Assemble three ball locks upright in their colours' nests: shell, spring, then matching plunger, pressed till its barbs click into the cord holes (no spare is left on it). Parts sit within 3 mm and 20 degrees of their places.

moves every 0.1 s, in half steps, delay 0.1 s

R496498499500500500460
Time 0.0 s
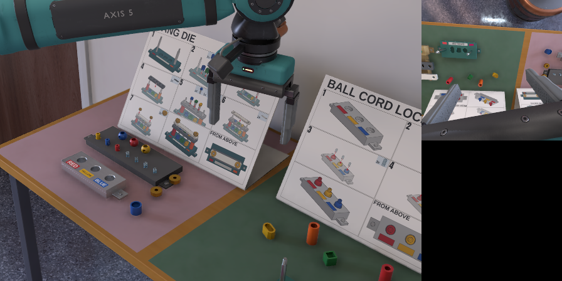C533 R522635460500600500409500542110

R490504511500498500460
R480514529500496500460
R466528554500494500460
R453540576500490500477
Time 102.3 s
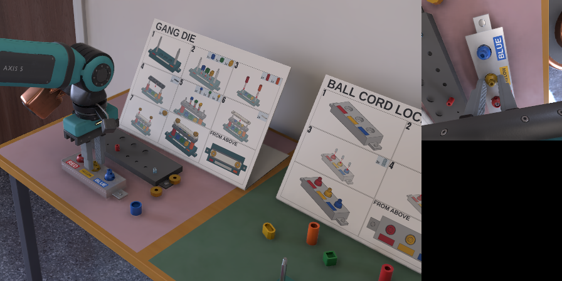C533 R445705531500600500434500425021

R505488497
R516488484
R533490470
R542498462
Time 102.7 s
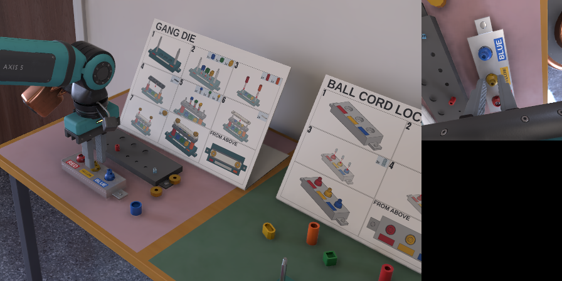C533 R446703530500600500434500425021

R542502464
R530504474
R514502486
R505500493
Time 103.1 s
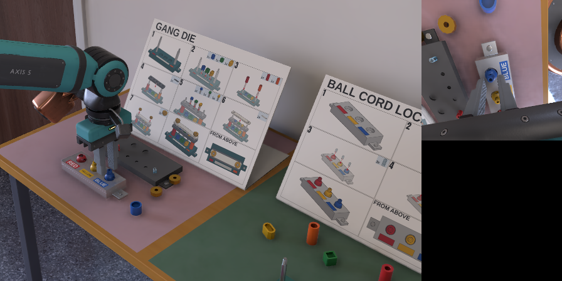C533 R453703524500600500434500425021

hold
hold
R498498500500500500480
hold
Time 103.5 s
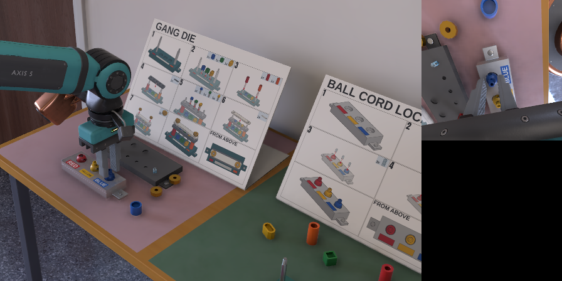C533 R454704523500600500434500425021

hold
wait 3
R498508500
R498518500
R498526500
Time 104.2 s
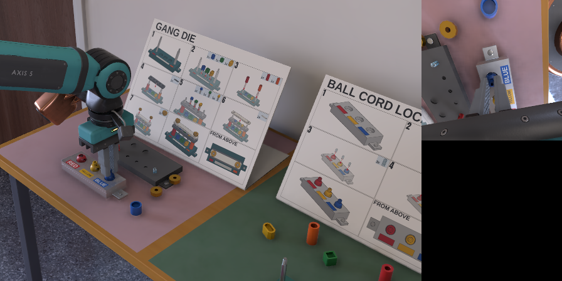C533 R454704523500600500434500425010

R498536500
R498540500
R498544500
R498544500
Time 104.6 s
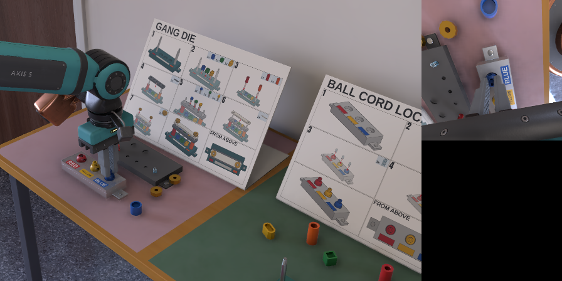C533 R454704523500600500434500425010

hold
hold
R498522500
R498504500
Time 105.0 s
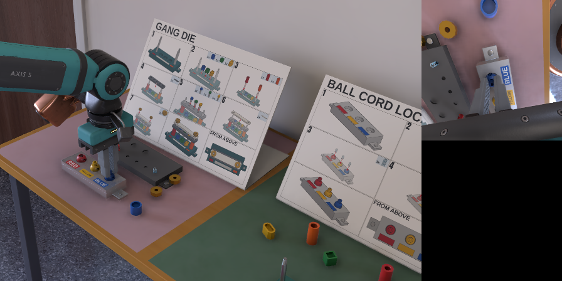C533 R454704523501600500434501425010

R498500500
R498500500502500500512
hold
R498498498
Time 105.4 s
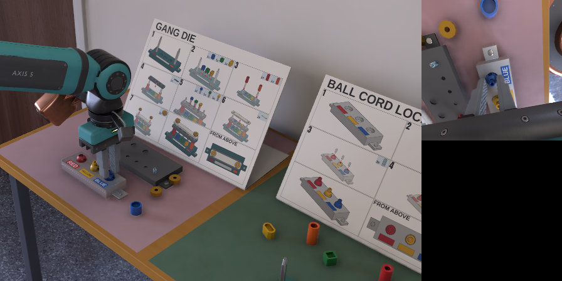C533 R454704523500600500434500425022

hold
hold
R498488500
R500480502
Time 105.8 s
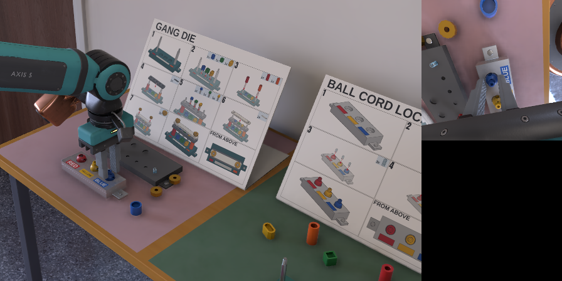C533 R454704523500600500434500425022

R499476518500496500500
R498480538500492500500
R498488566500486500500
R500492585500484500500
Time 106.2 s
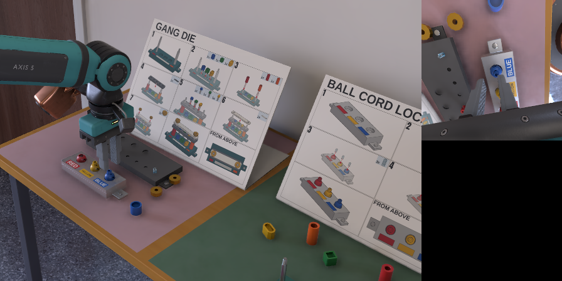C533 R454701528500600500436500423022

R498498597500482500500
R498498595500482500500
R498498583500484500500
R499498564500488500500
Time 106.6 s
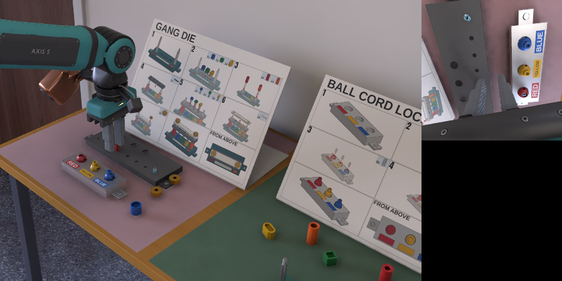C533 R454700545500600500445500416022

R498498540502492500500
R499498520
R497496506
hold
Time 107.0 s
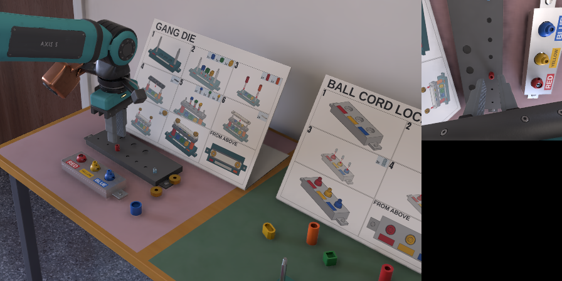C533 R454700552500600500449500414022

R498498500
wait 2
R498510498
R498524498
R500530498
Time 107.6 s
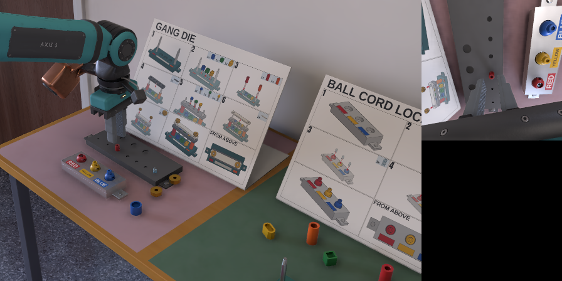C533 R454702552500600500449500414022

R500526500
R498518500
R498512500
hold
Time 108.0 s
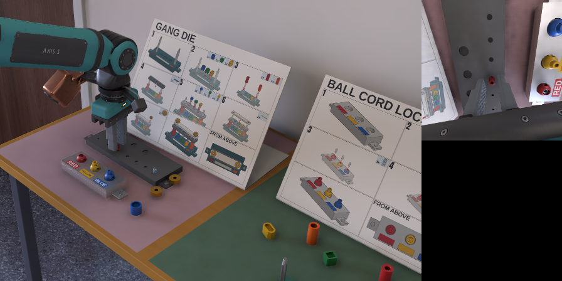C533 R454706553500600500449500414022

hold
R498498498
R498498498500500500479
hold
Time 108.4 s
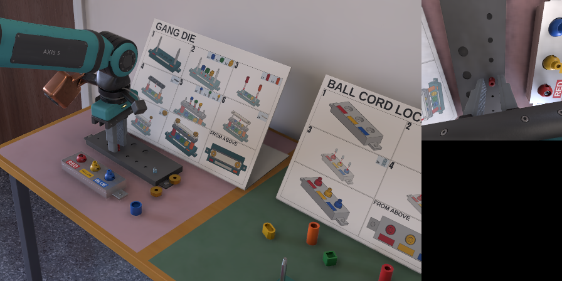C533 R454707552500600500449500414021

hold
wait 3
R498476498
R496456497498500500500
R482448485491504505500
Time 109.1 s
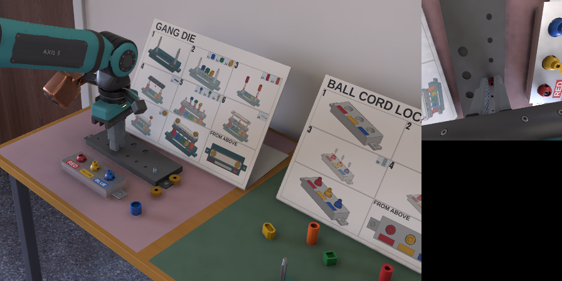C533 R454706552500600500449500414010

R464458472480510511500
R440476455469516520500
R425490445462520525500
R427506445464520525500
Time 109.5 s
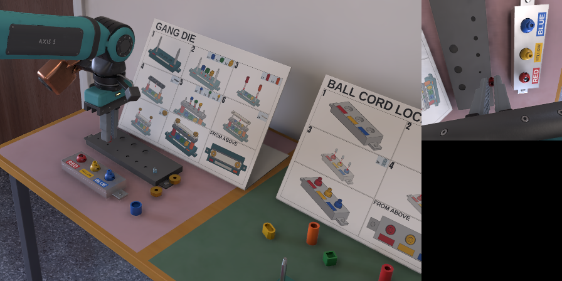C533 R448699548493599490445488417010

R440514455471516522500
R460516470482510516500
R478510483488506510500
hold
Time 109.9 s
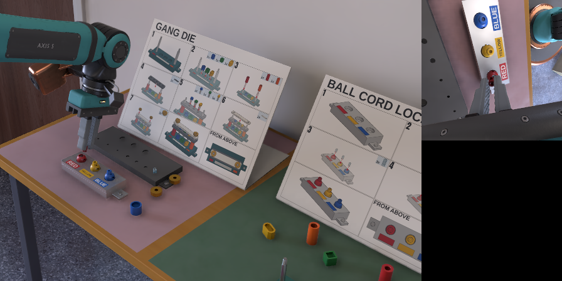C533 R437701540478594473440466428010

R496500497
hold
hold
R498500498
R498502500
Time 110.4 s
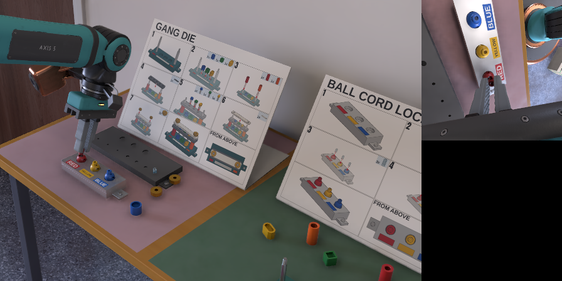C533 R436701539476593471440463429010

R498502500
R500502500
R502500500502500498500
R502500500505500497500
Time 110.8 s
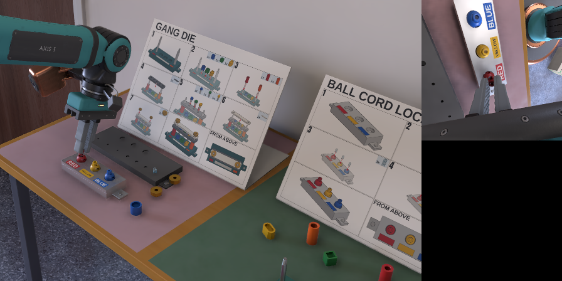C533 R436702539476593472440463429010

hold
hold
hold
R498498500507500495500
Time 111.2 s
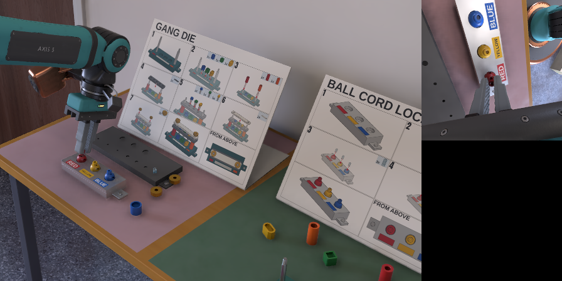C533 R437702540477594473439465429010

R498498500512500490500
R498498498516500486500
R498498498518500484500
R498498498518500484500
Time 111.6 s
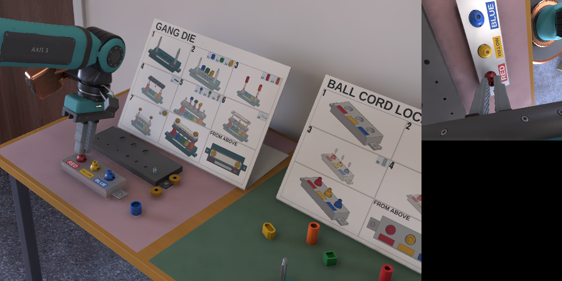C533 R436702540482596479438472427010

R498498498518500484500
R498500498518500486500
R498500498516500486500
R500500500512500490500
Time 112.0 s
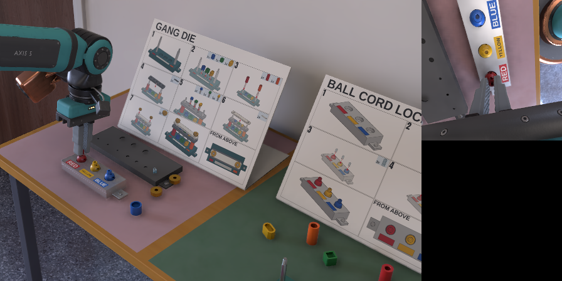C533 R436702539491599490436487424010

R500500500
hold
hold
R500508500504500499500
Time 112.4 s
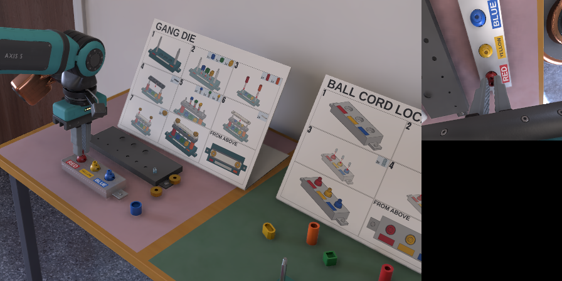C533 R436702539495600494435493424010

R500516500507500495500
R500524500507500495500
R500532500505500495500
R502538500505500497500
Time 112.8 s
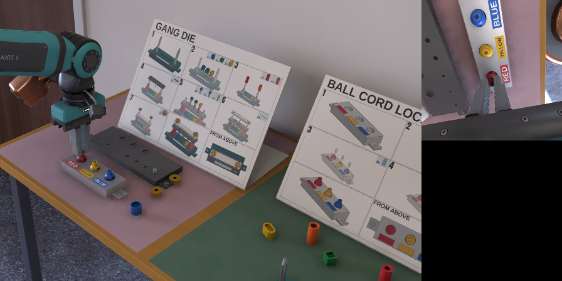C533 R436703539498600497435497424010

R502542500
hold
R500532500
hold
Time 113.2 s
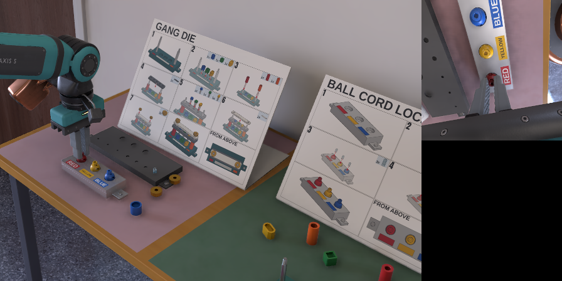C533 R436704539499600499436499424010

hold
R500516500
R498504500
R498500500
R498498498502500500512
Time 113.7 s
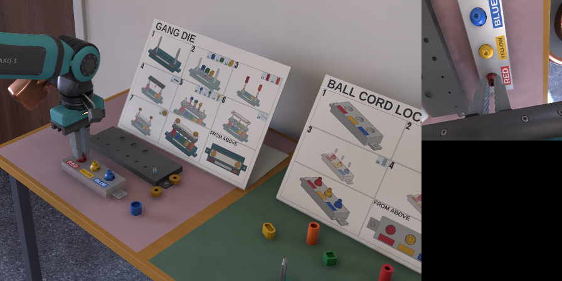C533 R436704539499600499435499424010

hold
hold
hold
R498494498
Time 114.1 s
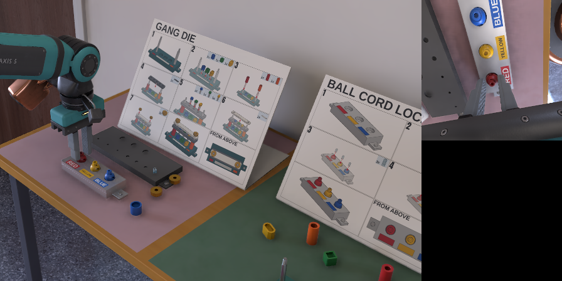C533 R436704539499600499436499424022

R498470500
R500442500
R500414498
R500406498500500498524
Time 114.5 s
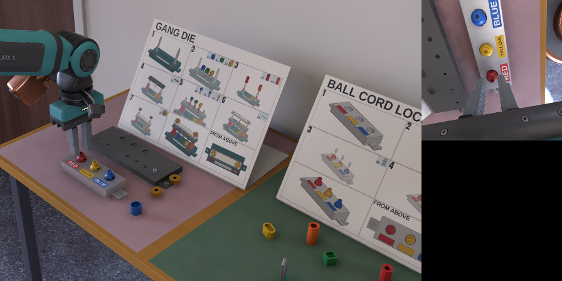C533 R436700539499600500435499424022

R498426498
R498454500
R498480500
hold
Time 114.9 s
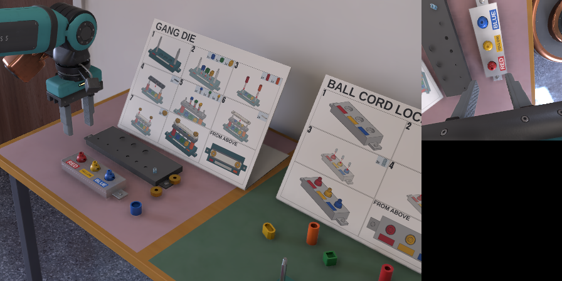C533 R436686539500600500435500424046

hold
hold
hold
hold
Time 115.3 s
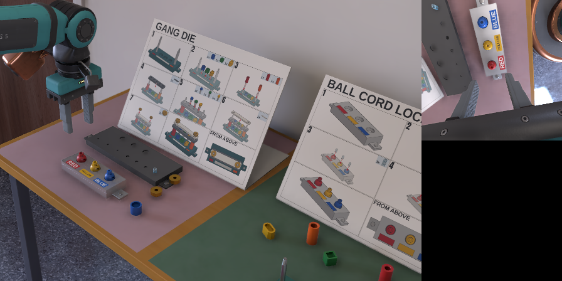C533 R436686539500600500435500424046

hold
hold
hold
hold
